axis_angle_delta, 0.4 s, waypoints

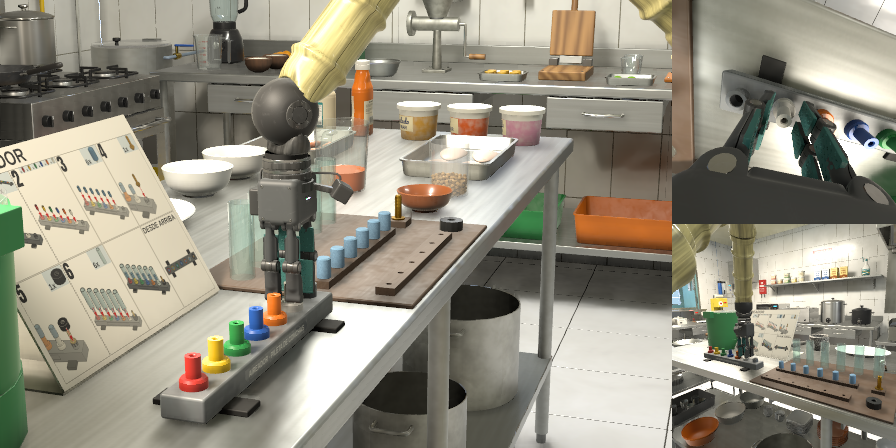R 768 -112 950, -1 1 -100, 40 92 1, 35. Base. Camera 803 1325 1388, -6 -97 -24, -100 7 -1

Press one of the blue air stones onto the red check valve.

position: -0.9 -3.2 3.3; rotation: -0.07 -1.00 0.07 0.1; gripper: 4.0
base: 0.0 0.0 0.0
